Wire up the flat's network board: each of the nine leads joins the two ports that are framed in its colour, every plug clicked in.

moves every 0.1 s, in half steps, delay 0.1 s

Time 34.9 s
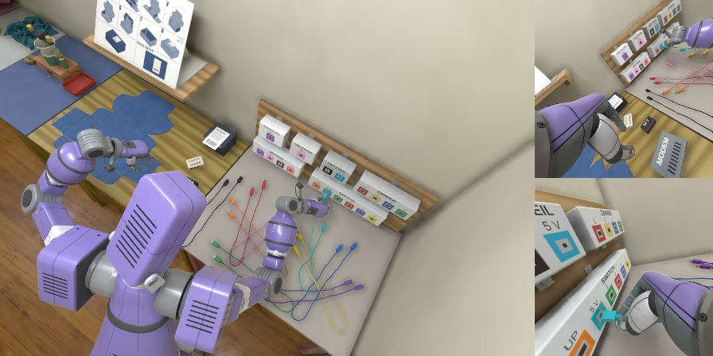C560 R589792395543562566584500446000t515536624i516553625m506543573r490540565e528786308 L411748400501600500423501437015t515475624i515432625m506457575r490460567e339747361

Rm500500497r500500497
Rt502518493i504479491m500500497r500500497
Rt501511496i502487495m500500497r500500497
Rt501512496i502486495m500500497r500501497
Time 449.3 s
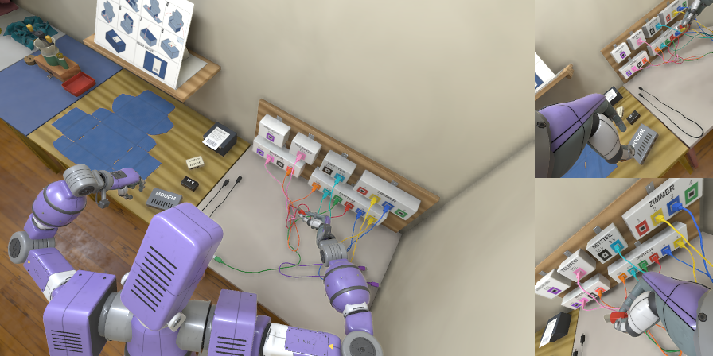C560 R563759363432543560574542553003t515533625i516556626m506545563r490543556e575708249 L410748372501600500433501425015t515475624i515432625m506457575r490460567e345746322

R551492492490524530500
R548492494490522530500
R546494495490522530500
R546494498491522532500
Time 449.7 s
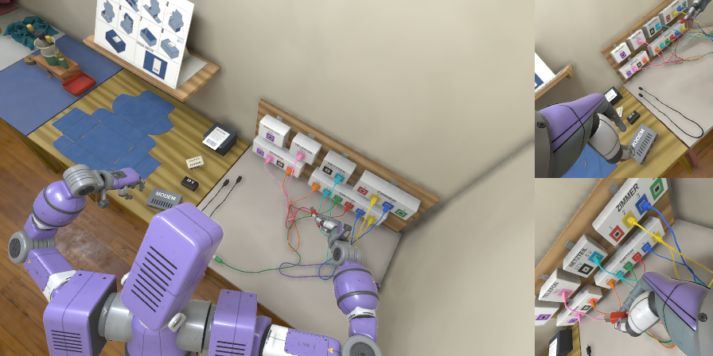C560 R573757362435533568570561537003t515533625i516556626m506545563r490543556e576710247 L410748372501600500433501425015t515475624i515432625m506457575r490460567e345746322

R547496500491522532500
R546498501491522532500t502517495i503484494
R544498502491522532500t501515495i502485495m500500499
R544498505490522530500t501517494i503484494
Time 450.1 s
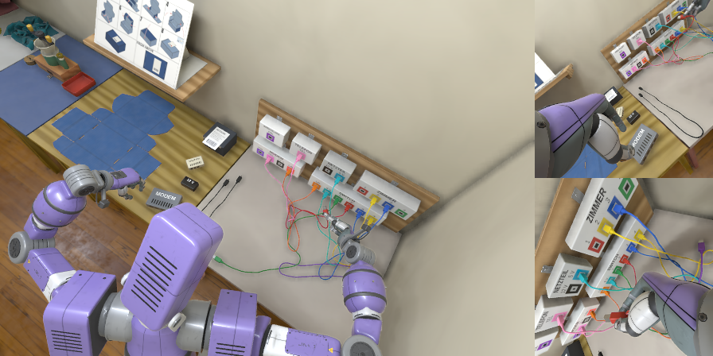C560 R582756362439524576560576524003t515533625i516556626m506545563r490543556e576711248 L410748372501600500433501425015t515475624i515432625m506457575r490460567e345746322

R542498506490520530500t501517495
R542500506491522532500t502519494i504481493
R540500510491522532500t502522492i503478491
R540502513490522530500t503524491i502476489
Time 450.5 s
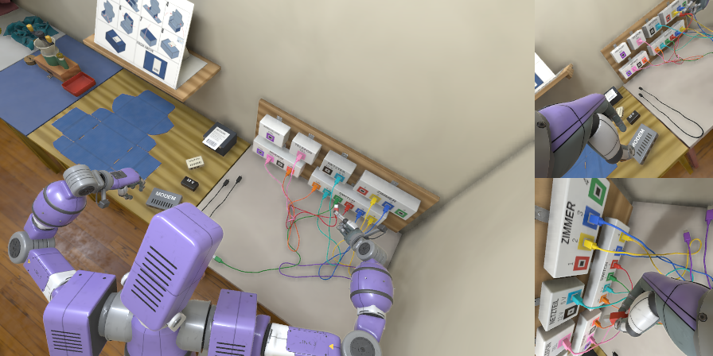C560 R591755363447516583544589510003t515533625i519556627m507545562r490543556e577714251 L410748372501600500433501425015t515475624i515432625m506457575r490460567e345746322

R538502517492522529500t505526490i500474487
R535502516492522529500t507528488i503471485
R523502510494514519500t507529488i505472486
hold
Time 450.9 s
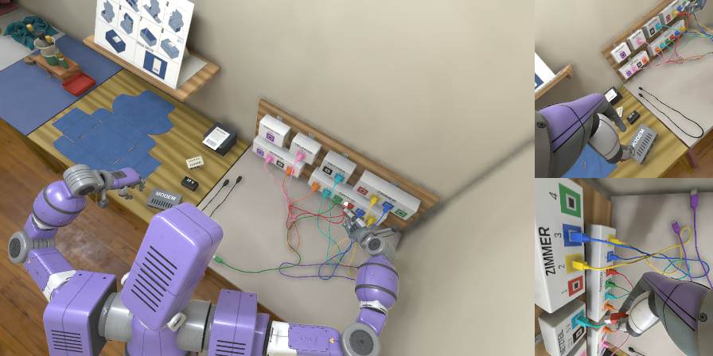C560 R600756367458511590522598498002t513533625i516556626m507545562r490543556e579721258 L410748372501600500433501425015t515475624i515432625m506457575r490460567e345746322

Rt505522492i503479491
Rt505515496i502486495r500501500
hold
Rt504515495
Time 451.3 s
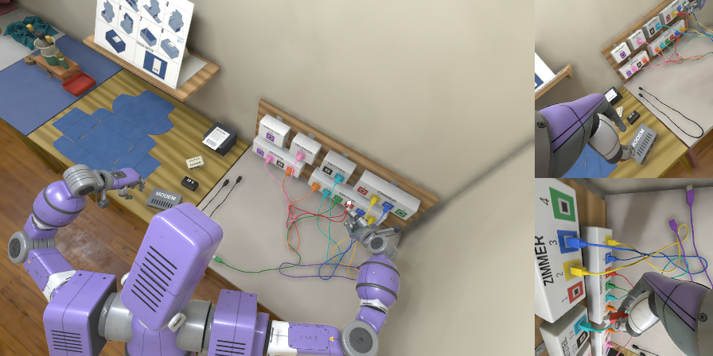C560 R600756367459511591521598497003t515533625i518556626m507545562r490543556e579721258 L410748372501600500433501425015t515475624i515432625m506457575r490460567e345746322

hold
hold
B503498500
B512493500
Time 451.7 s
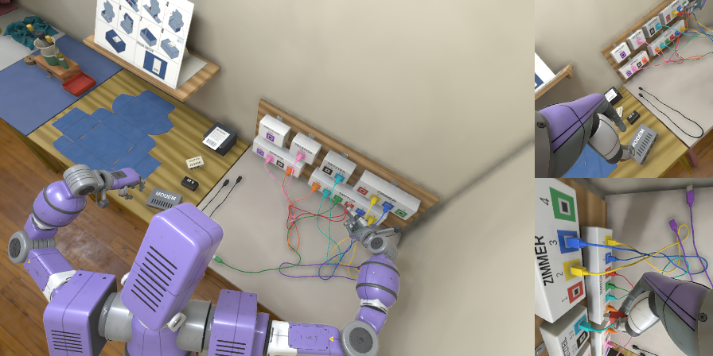C560 R600756367459511591521598497003t516533625i517556626m507545562r490544556e579721258 L410748372501600500433501425015t515475624i515432625m506457575r490460567e345746322

B521488500
B522487501
B514492501
hold
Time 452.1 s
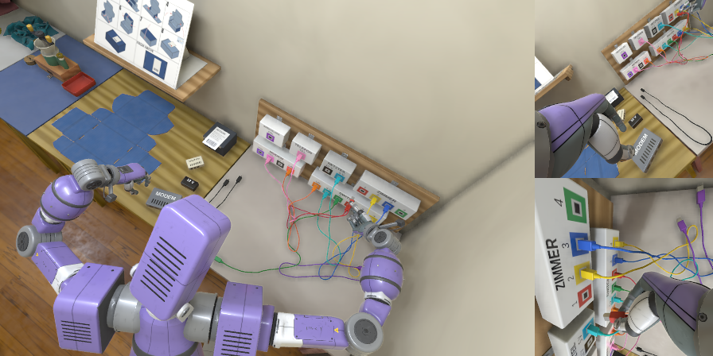C560 R606756375459511590521598497003t516533625i517556626m507545562r490544556e584721265 L416749380501600500434500425015t515475624i515432625m506457575r490460567e351747329

hold
R496494495
hold
hold
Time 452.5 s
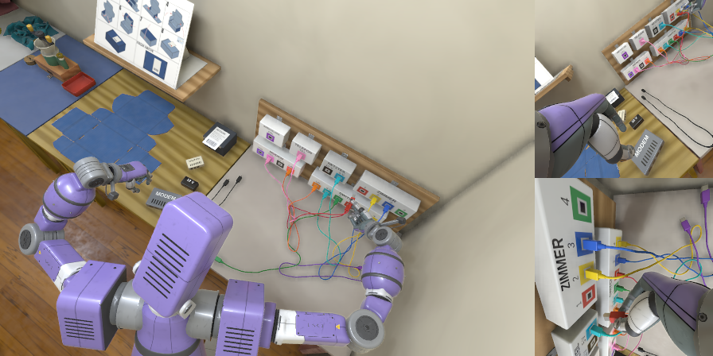C560 R605755374459511590521598498003t516533625i517556626m507545562r490544556e584721265 L415748379501600500434501425015t515475624i515432625m506457575r490460567e350746329

hold
hold
R504502499496504505500
R511504502492510513500
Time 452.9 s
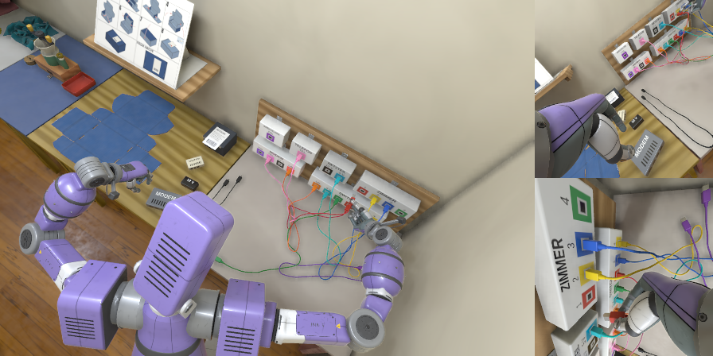C560 R605756374459511591521598497003t516533625i517556626m507545562r490544556e584721265 L415748379501600500434501425015t515475624i515432625m506457575r490460567e350746329

R515504504490514520500
R516504505488518527500
R514504509488518527500
R514504512490516523500
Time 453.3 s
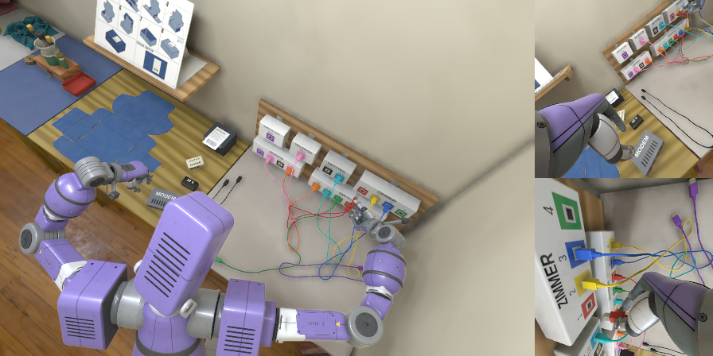C560 R608756375466512593507599490003t516533625i517556626m507545562r490544556e585724268 L415748379501600500434501425015t515475624i515432625m506457575r490460567e350746329

R515504516494510515500
R514502519499506508500t501515495
R508502514500502503500
hold
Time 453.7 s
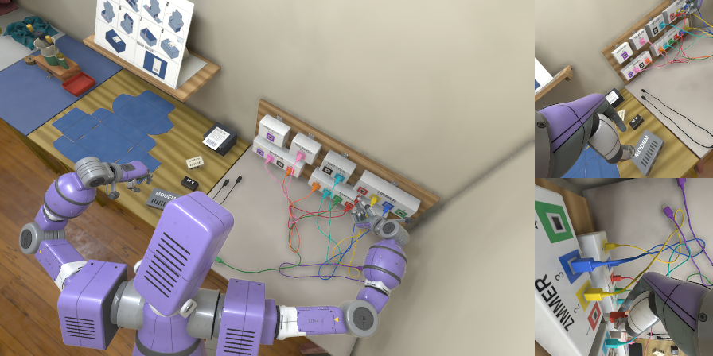C560 R612757379472513595494599485003t516533625i517556626m507545562r490544556e585731275 L415748379501600500434501425015t515475624i515432625m506457575r490460567e350746329

hold
hold
hold
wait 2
R506500505498502501500
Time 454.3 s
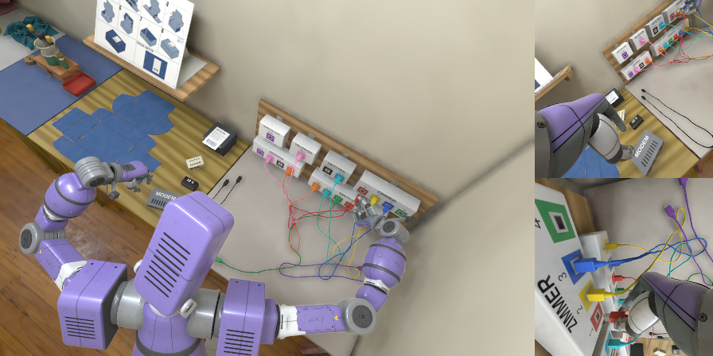C560 R612757379472513595494599484003t516533625i517556626m507545562r490544556e585731275 L415748379501600500434501425015t515475624i515432625m506457575r490460567e350746329

R510500510
R508500511498502501500
R506500508
R505500506
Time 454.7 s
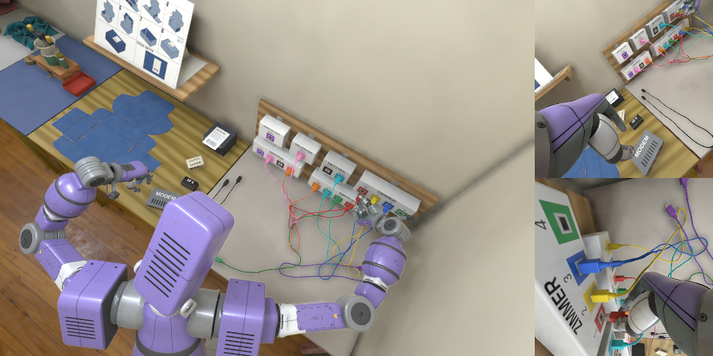C560 R613757381473514595493598483003t516533625i517556626m507545562r490544556e584734279 L415748379501600500434500425015t515475624i515432625m506457575r490460567e350746329

R505498506
R503500508
R505500506
R504500505
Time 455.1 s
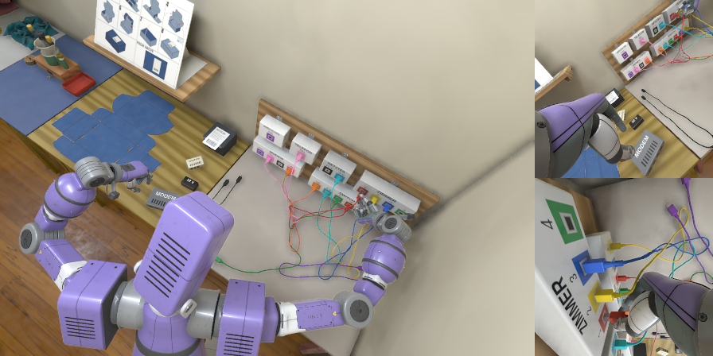C560 R614757382473514595493598483003t516533625i517556626m507545562r490544556e584735281 L415748379501600500434501425015t515475624i515432625m506457575r490460567e350746329

Rt501518495i502482493
Rt502520493i503479491
Rt502523492i504477490
Rt503526490i505474488
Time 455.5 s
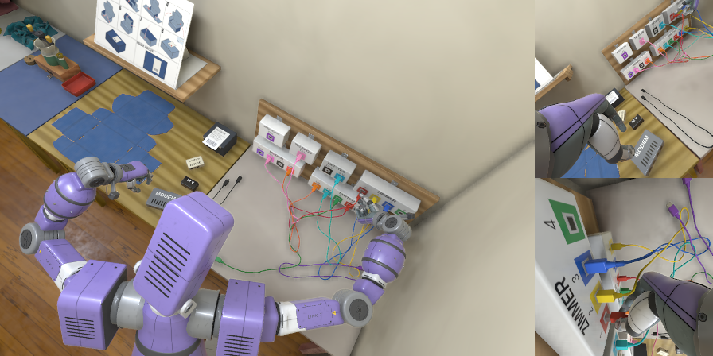C560 R615757382473514595493598483003t514533625i516556626m507545562r490544556e584735281 L415748379501600500434501425015t515475624i515432625m506457575r490460567e350746329

Rt504528489i506472487
Rt504529488i506471486
hold
Rt504532486i506468483
R502498506t505534484i507465481
R504496509t505535484
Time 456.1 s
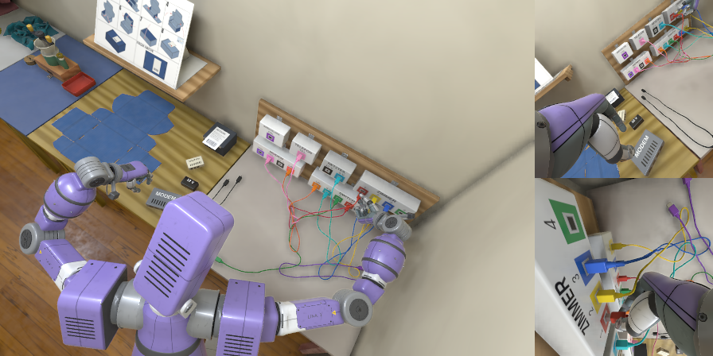C560 R615757382473515595493598483002t514534624i516556626m507545562r490544556e584735282 L415748379501600500434501425015t515475624i515432625m506457575r490460567e350746329

R506494511i507464480
R508494511
R509496516500500500500
R508496514
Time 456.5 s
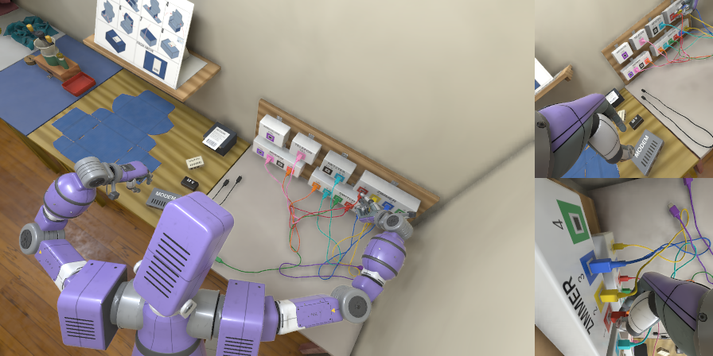C560 R616757383473515595493598482001t513535624i516557626m507545562r490544556e583736285 L415748379501600500434501425015t515475624i515432625m506457575r490460567e350746329

R505494514
hold
hold
hold
hold
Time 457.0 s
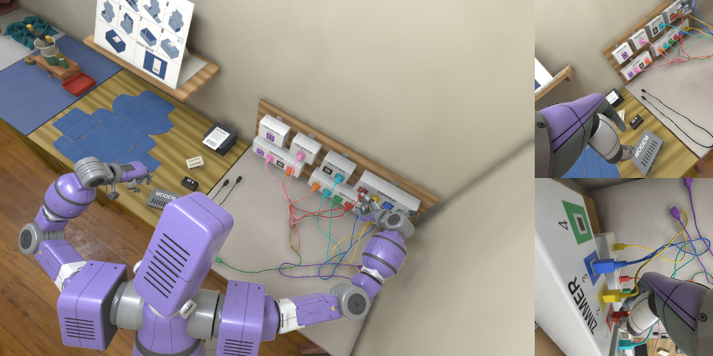C560 R616757384473516595493598482000t512536624i516558627m507545562r490544556e583736286 L415748379501600500434501425015t515475624i515432625m506457575r490460567e350746329

R499498506t507530486i507466482m500500501r500499501
R496500501t505516494i503481492m500499505r500498504
R496500501t503498500i500501498m500499509r500497507
R497498500500500497500t503492501i500508499m500499509r500500507
R495500494503506488500t503492500i500509499r500499506
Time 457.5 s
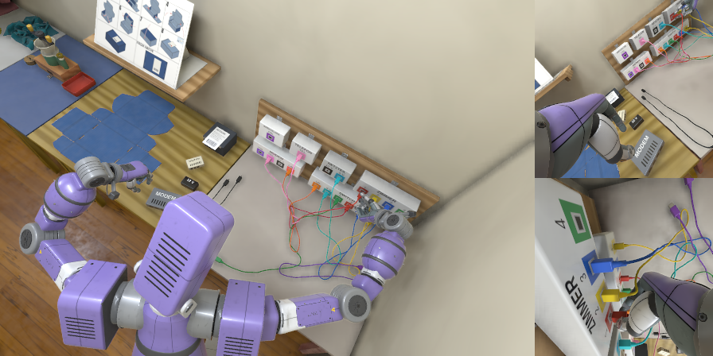C560 R616757384473515595493598483002t513535624i516558626m507544567r490541560e583736285 L415748379501600500434501425015t515475624i515432625m506457575r490460567e350746329

R490500487503512478500i499508499m500500503
R484502482504514472500t500498500
R482502483504514472500i499500500
R484502485505512474500i500498501
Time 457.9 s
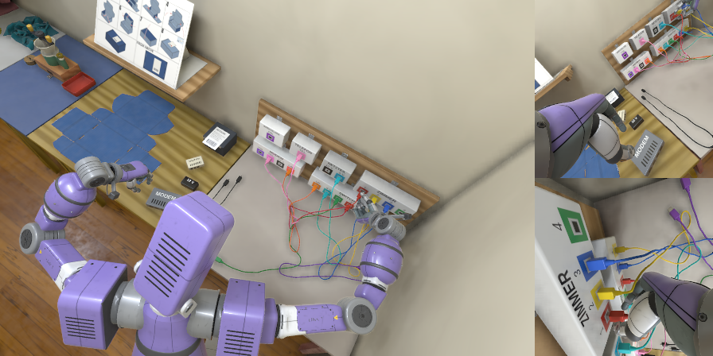C560 R614757381484516597507599485014t515527624i515568625m507544574r490540566e585727271 L415748379501600500434501425015t515475624i515432625m506457575r490460567e350746329

R485502486502510473500t500501500
R490500493492502476500
R497496500479492478500
R502496503472488479500
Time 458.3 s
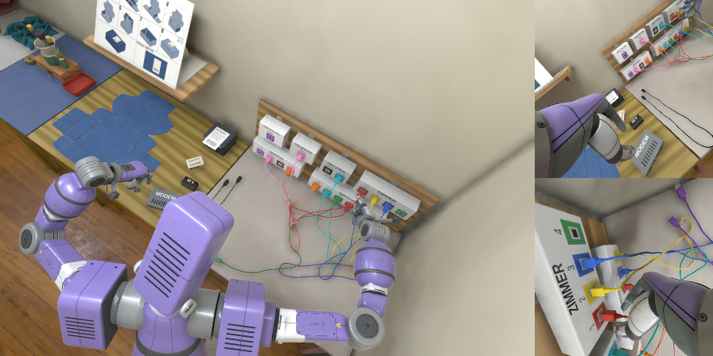C560 R611757379491520598524595483012t515528624i515566626m507544574r490540566e584723268 L415748379501600500434501425015t515475624i515432625m506457575r490460567e350746329

R502494503470488477500
R500494503472488476500
R500494503472490473500
R500496503474492472500
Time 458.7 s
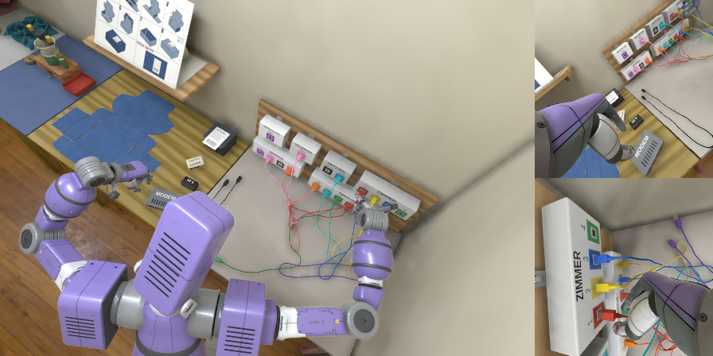C560 R612757379488541590542585467012t515528624i515566626m507544574r490540566e585731276 L415748379501600500434500425015t515475624i515432625m506457575r490460567e350746329

R498496504476492471500
R498498504477492470500
R498498504479494468500
R498498504480496467500
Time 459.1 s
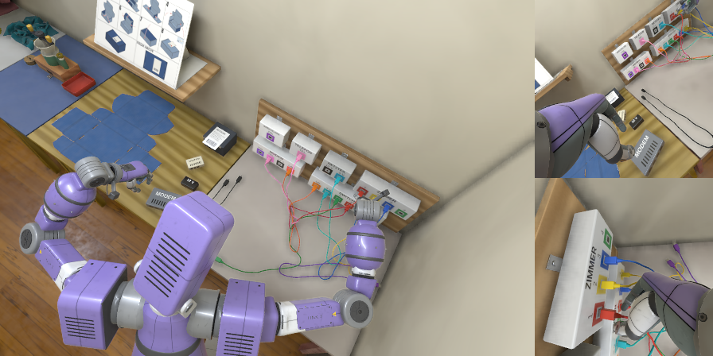C560 R612757379493558581560567457012t515528624i515566626m507544574r490540566e583736283 L415748379501600500434500425015t515475624i515432625m506457575r490460567e350746329

R497496502482496466500
R497498502482496466500
R495498504485498466500
R495500504488500464500
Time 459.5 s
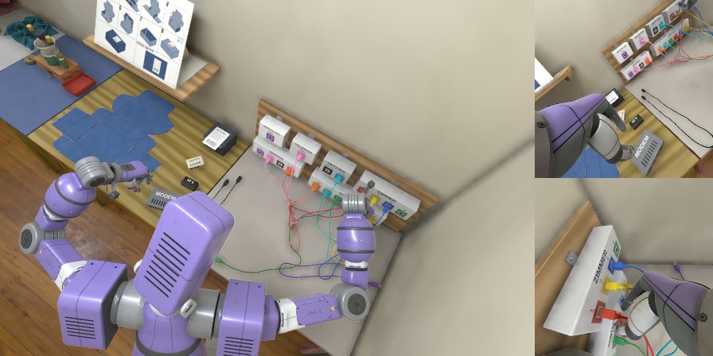C560 R612757380507569572575544451012t515528624i515566626m507544574r490540566e583737287 L415748379501600500434500425015t515475624i515432625m506457575r490460567e350746329

R495500504490500463500
R494502502491502462500
R494500502494502462500
R496500501498504467500
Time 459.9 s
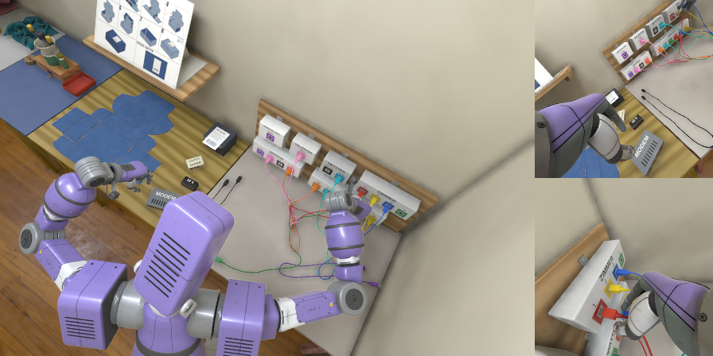C560 R611757380526569567584519448012t515528624i515566626m507544574r490540566e582740289 L415748379501600500434500425015t515475624i515432625m506457575r490460567e350746329

R497502502500504470500
R498504501500504477500
R498502501501502482500
hold
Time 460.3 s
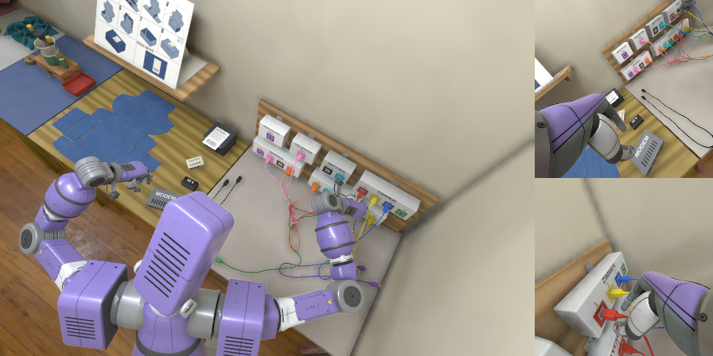C560 R611757380539563566584503447012t515528624i515566626m507544574r490540566e581741290 L415748379501600500434500425015t515475624i515432625m506457575r490460567e350746329

hold
R500500500
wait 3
R500502503t500503500i500496500
Rt500505500i501494500
Ri501494500
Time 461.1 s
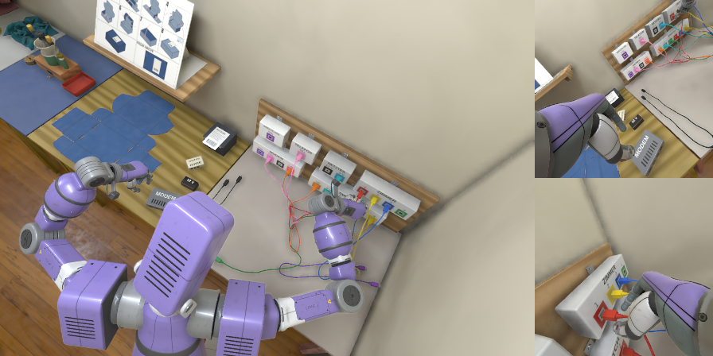C560 R611757381542562567584500446010t515529624i515564626m507544574r490540566e581742290 L415748379501600500434501425015t515475624i515432625m506457575r490460567e350746329

Rt500505500i501495500
Rt500501499i500497499
Rt500509498i501490497m500500499r500500499
Rt500501500i500498500m500500501r500500501
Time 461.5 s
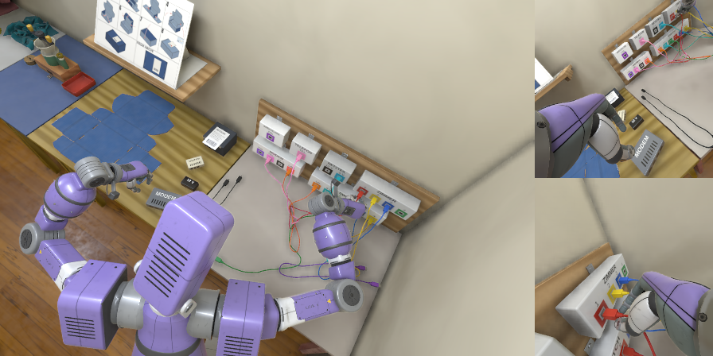C560 R611757381542562567584500446001t516534624i516558625m507544574r490540566e581742290 L415748379501600500434501425015t515475624i515432625m506457575r490460567e350746329

Rt500508498i501492498m500500499r500500499
R501500502t502515494i503485493m500500497r500500497
R504500502t502517493i503483492
R505500506t501514495i502486494m500500497r500500497
